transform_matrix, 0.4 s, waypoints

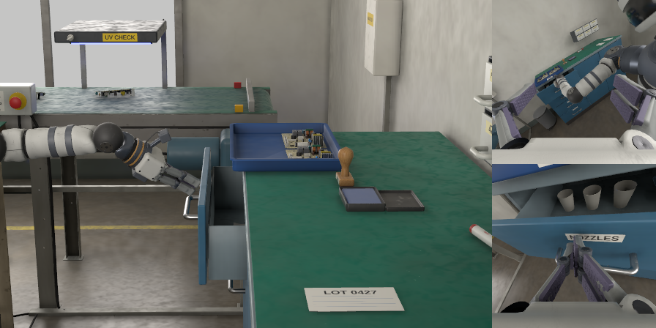R 419 -689 777, 29 -78 -56, -95 -19 -23, 0. L 357 7 1090, -36 -93 -11, -83 37 -41, 120. Camera -1438 -782 1322, 97 -2 -26, -2 -100 0
right matrix: -0.072 -0.955 0.289 0.419 -0.601 -0.190 -0.777 -0.689 0.796 -0.230 -0.560 0.777; gripper: 0.000
left matrix: -0.425 -0.832 -0.357 0.357 0.053 0.370 -0.927 0.007 0.904 -0.413 -0.114 1.090; gripper: 0.120

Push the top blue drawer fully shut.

right matrix: -0.121 -0.963 0.242 0.421 -0.434 -0.168 -0.885 -0.753 0.893 -0.213 -0.397 0.770
left matrix: -0.424 -0.832 -0.358 0.357 0.053 0.371 -0.927 0.007 0.904 -0.412 -0.113 1.090
